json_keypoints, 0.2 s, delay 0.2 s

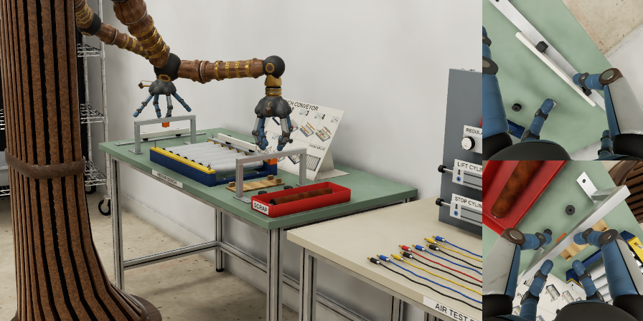R 605 -394 983, 0 0 -100, 0 100 0, 64, tips 0 -42 179, 42 0 179, 0 42 179, -42 0 179. L 691 619 923, -1 -1 -100, 0 100 -1, 60, tips 0 40 179, 146 0 158, 0 -40 178, -146 0 158. Base. Camera -933 -2466 1568, 54 80 -24, 83 -56 0
{"right": {"points": [604.8, -393.8, 1103.2, 604.4, -436.0, 983.2, 604.6, -351.6, 983.2], "thumb": [0.0, -41.7, 178.6], "index": [41.8, 0.1, 178.9], "middle": [-0.1, 42.3, 178.5], "ring": [-42.0, 0.0, 178.8]}, "left": {"points": [692.0, 620.5, 1043.3, 690.8, 659.1, 922.8, 690.4, 579.2, 923.7], "thumb": [0.0, 39.7, 178.5], "index": [145.9, -0.2, 157.7], "middle": [0.3, -39.9, 178.5], "ring": [-145.6, 0.2, 157.8]}, "base": [0.0, 0.0, 0.000]}

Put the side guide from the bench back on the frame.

{"right": {"points": [604.4, -394.2, 1103.4, 604.0, -436.2, 983.3, 604.1, -351.6, 983.5], "thumb": [0.0, -41.3, 178.6], "index": [42.1, 0.0, 179.0], "middle": [0.7, 41.9, 178.6], "ring": [-41.6, -0.4, 178.0]}, "left": {"points": [690.2, 617.1, 998.5, 690.0, 657.4, 878.6, 689.7, 577.3, 878.4], "thumb": [0.0, 40.0, 178.1], "middle": [0.3, -39.8, 178.2]}, "base": [-0.1, 0.0, 0.000]}
